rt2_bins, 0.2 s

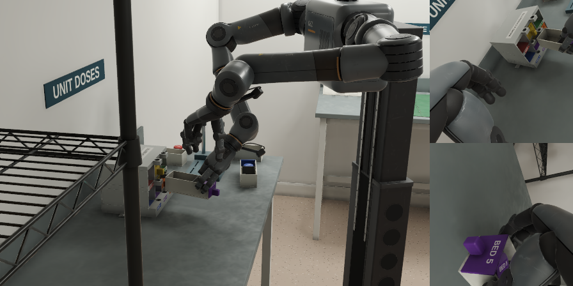R 462 -23 94, 46 -32 -83, 55 83 -1, 52, tips 17 12 124, 27 80 125, 6 81 125, -14 42 57. L 523 290 310, 1 1 -100, -58 81 1, 72, tips 17 -2 124, 28 -91 125, 6 -91 124, -13 -40 66. Base. Camera 764 1594 771, -19 -93 -31, -98 20 0

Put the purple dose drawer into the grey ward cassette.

0 128 128 114 128 128 128 154 128 128 128 128 128 128 128 128 128 128 128 128 128 128 128 128 128 128 63 128 128 128 128 128 128 128 128 128 128 128 128 128 128 128
